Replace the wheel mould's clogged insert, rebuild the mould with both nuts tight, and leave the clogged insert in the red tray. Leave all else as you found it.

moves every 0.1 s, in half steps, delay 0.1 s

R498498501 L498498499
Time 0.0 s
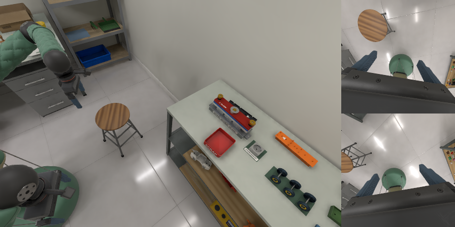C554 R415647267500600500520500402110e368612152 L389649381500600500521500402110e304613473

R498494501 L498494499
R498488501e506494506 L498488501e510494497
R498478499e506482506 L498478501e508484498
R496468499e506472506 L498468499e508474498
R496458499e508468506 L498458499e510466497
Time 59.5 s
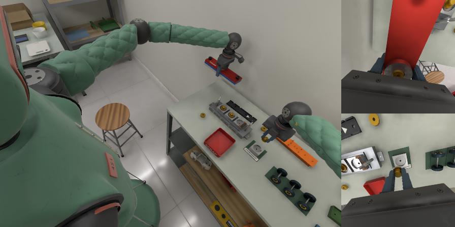C554 R623673333500600500558500419019e606576213 L586660450500600500419500442058e458595449

R500550492
R498532499
R498518499e503516524
Re502508527
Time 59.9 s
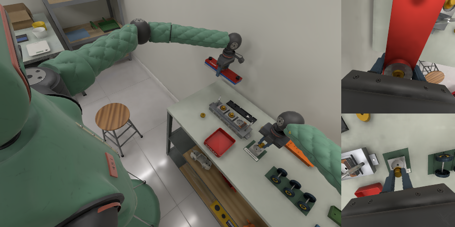C554 R623680333500600500558500419019e607580214 L587660450500600500419500442058e458594449

Le524508489
hold
hold
hold
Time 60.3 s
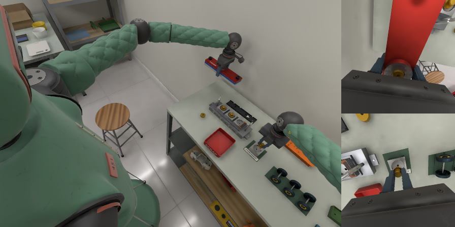C554 R623680333500600500558500419019e607579214 L586660450500600500419500442058e458594449

R498498499
hold
R496498501
hold
hold
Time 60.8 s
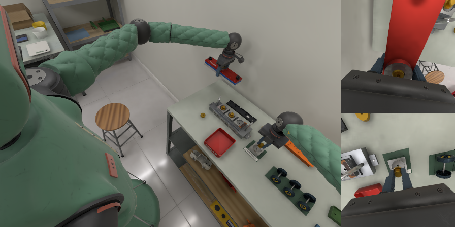C554 R623680334500600500558500419019e607579215 L586660450500600500419500442058e458595449

hold
R498496499
R498500499
R498502499
R496504499
R496504499
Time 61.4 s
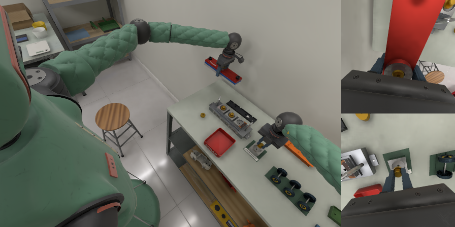C554 R622681334500600500558500419019e607580215 L586660450500600500419500442058e458595449

R498506499
R499506498
R498506499
R498506499
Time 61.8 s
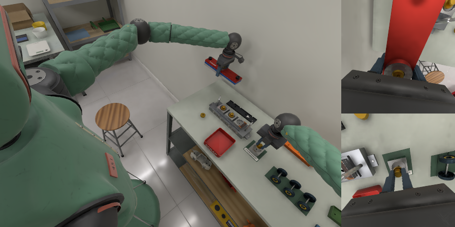C554 R622683334500600500558500419019e607581215 L586660450500600500419500442058e458595449

R498506499
R498506499
R498508499
R498508499
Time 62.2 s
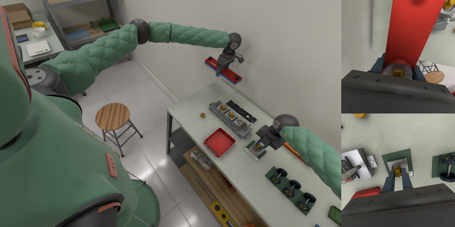C554 R622686334500600500558500419019e607582216 L586660450500600500419500442058e458595449

R498508499
R498506499
R497508497
R498496499
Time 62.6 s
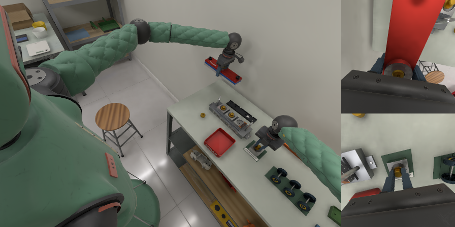C554 R622687334500600500558500419019e607583216 L586660450500600500419500442058e458595449

L498486499
hold
hold
hold
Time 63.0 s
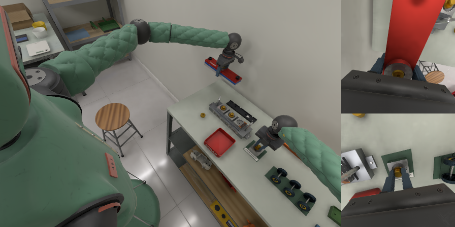C554 R622687334500600500558500419019e607583216 L586660450500600500419500442058e458595449

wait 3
R499498498
R499500498
R497502497
hold
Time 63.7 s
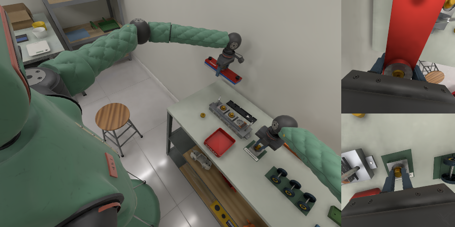C554 R622687334500600500558500419019e607583216 L586660450500600500419500442058e458595449

hold
hold
R497500497
R498500499
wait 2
R499502498
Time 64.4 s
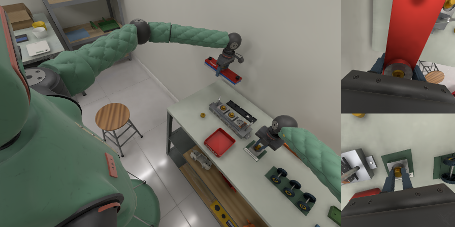C554 R622687334500600500558500419019e607583216 L586660450500600500419500442058e458595449

R501500498
R499500496
hold
R496502495
R496500495
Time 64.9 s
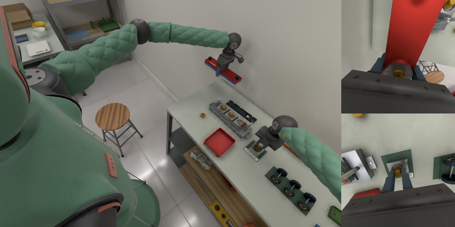C554 R623687334500600500558500419019e607583216 L586660450500600500419500442058e458595449

R494500494
R493500496
R494500502
R498500501
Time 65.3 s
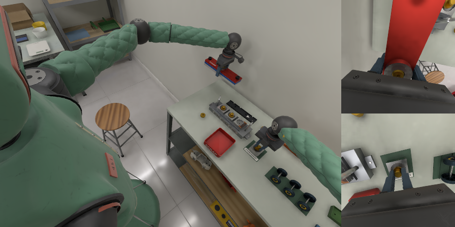C554 R622687333501600500558499419019e607583216 L586660450500600500419500442058e458595449

hold
R498500501
R498498501
hold
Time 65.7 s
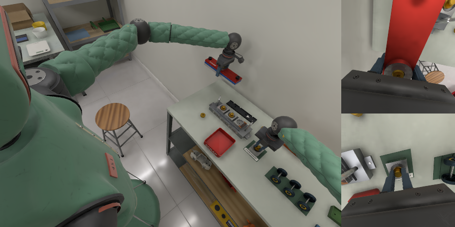C554 R623688333500600500558500419019e607584216 L586660450500600500419500442058e458595449

R498498499
R498500499500500500500
R498502499
R498500499
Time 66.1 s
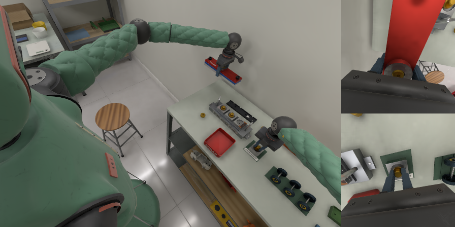C554 R623689333500600499558499419019e607584216 L586660450500600500419500442058e458595449

R498500499
R498500499
R498502499
R498502499
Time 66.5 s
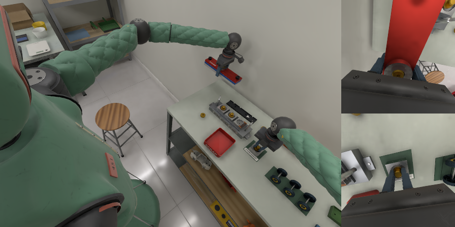C554 R623690333500600499558500419019e607584216 L586660450500600500419500442058e458595449

R498502499
R497504497
R497504497498500499500
hold
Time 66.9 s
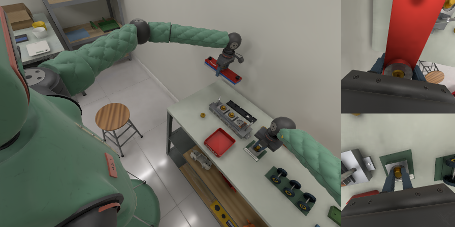C554 R622689333501600499558499419019e607585217 L586660450500600500419500442058e458595449

R498502499
hold
R499502496
R498496499
hold
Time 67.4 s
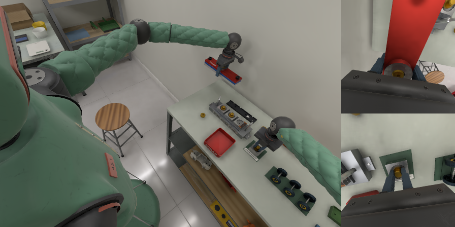C554 R622689333501600499558499419019e607584217 L586660450500600500419500442058e458595449

R498496499
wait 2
R498496499500500500540
R498496499500500500540
R498496499500500500540
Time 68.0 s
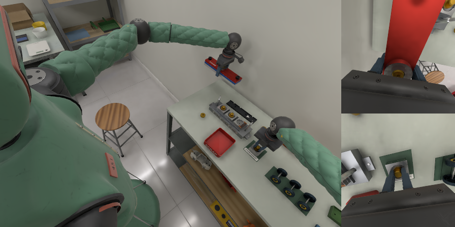C554 R622689333501600498558498419019e607584217 L586660450500600500419500442058e458595449

R498494499500500500540
R498480499500500500526
R496460499500502500500
R485432507502518499500
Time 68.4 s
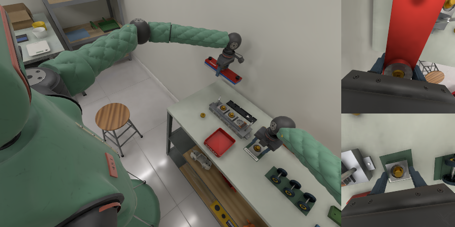C554 R622686334500600498558498419072e607583216 L586660450500600500419500442058e458595449

R471412515502536499500
R457400530500560500500e500462529
R446406544500576500500e501464546
R443420561500584500500e501470566 L496486499
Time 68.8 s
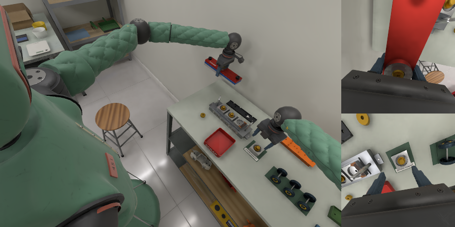C554 R615667339500600499522499403072e607574218 L586660450500600500419500442058e458595449

R445444573500586500500e502484581
R457478586502588499500e501496598
R470514588502588499500e499516607
R485542582502586499500e497534607
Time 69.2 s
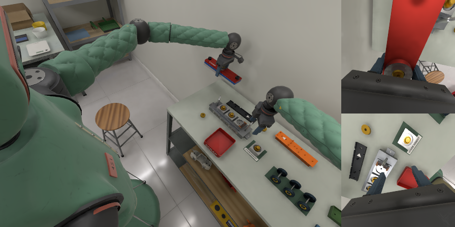C554 R606662354500600500468500405072e607571234 L586660450500600500419500442058e458595449

R497558572502584499500e495544600
R504568555502570499500e494550583
R505572538502550499500e494556569
R503564518502526499500e495552545
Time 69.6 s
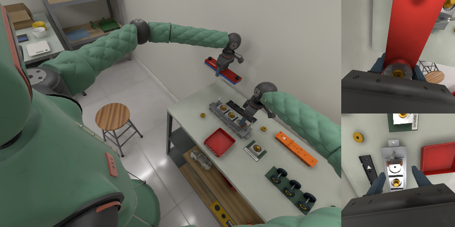C554 R606677370500600500421500439072e606578249 L586660450500600500419500442058e458594449

R499552504
R501532496
R499520496
hold
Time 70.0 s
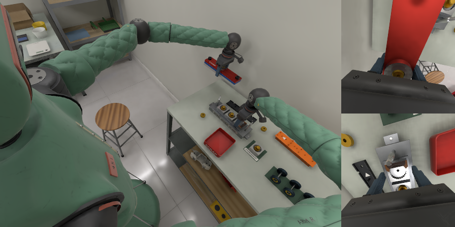C554 R606685370500600500419500442072e605583251 L586660450500600500419500442058e458595449

hold
R499496496
hold
hold
hold
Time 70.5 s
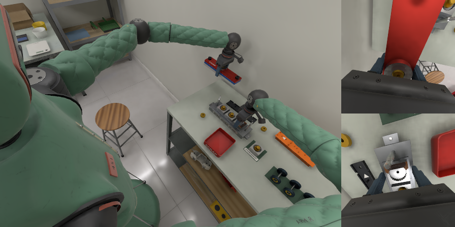C554 R606686370500600500419500441072e605583251 L586660450500600500419500442058e458595449

R499494496
hold
R501494496
hold
R499496496
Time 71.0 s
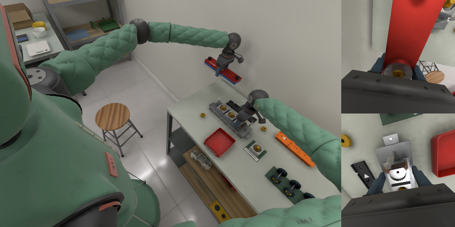C554 R606686370500600500419500441072e606583251 L586660450500600500419500442058e458595449

hold
R499496496500500500471
hold
hold
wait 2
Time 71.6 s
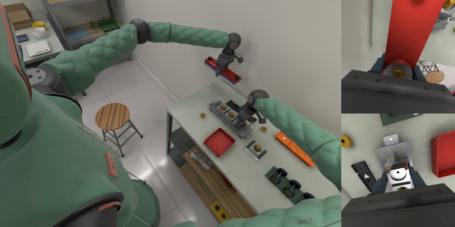C554 R607685370500600500419500441056e606583251 L586660450500600500419500442058e458595449

hold
R497490497
R497476497
R489454497
R473432494
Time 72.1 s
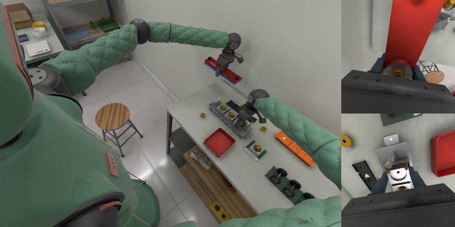C554 R606682370500600500419500441056e606581250 L586660450500600500419500442058e458595449

R455430489500498500500 L499482496
R438438483e498474501
R423458475500496500500
R413478462
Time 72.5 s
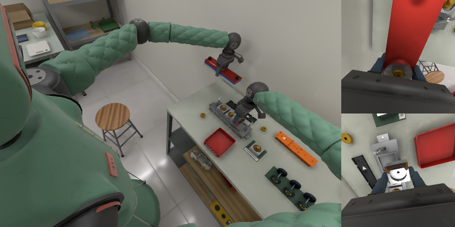C554 R592670366500600500420500440056e606573247 L586660450500600500419500442058e458595449

R412494443500496500500
R420496428e503502470
R432504420e503504463
R451518423501498502500e503516463
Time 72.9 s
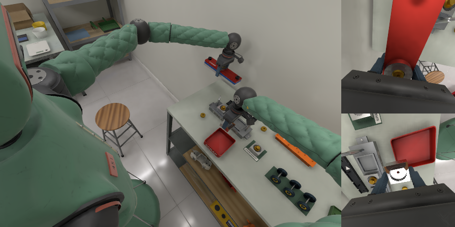C554 R578671354501600500421501439056e606571238 L586660450500600500419500442058e458595449

R464532431498496501500
R477536446498496501500
R488532466
R495524483
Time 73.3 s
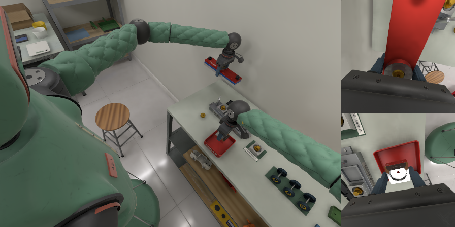C554 R573679343500600500423500437056e607575231 L586660450500600500419500442058e458595449

R496514495
hold
hold
hold
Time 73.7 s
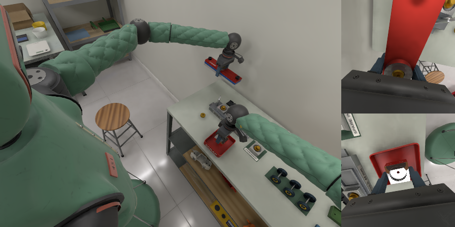C554 R572681343500600500423500437056e607577231 L586660450500600500419500442058e458595449

R499510496
R499526498
R499536498
R499532498e501526516
R499526496e501522516 Le524508489
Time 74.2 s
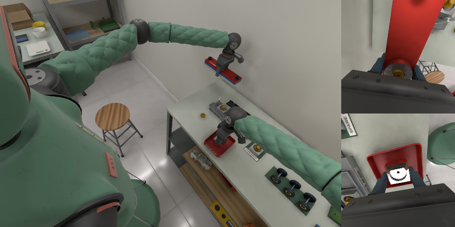C554 R572688343500600499423500437056e607581233 L586660450500600500419500442058e458595449

R498516499e500518515
Re500514513 Le524508489
R499498496
hold
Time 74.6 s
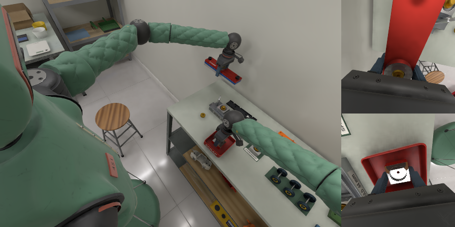C554 R572691343500600500423500437056e607582233 L586660450500600500419500442058e458595449

hold
hold
hold
R498498499502500499516
hold
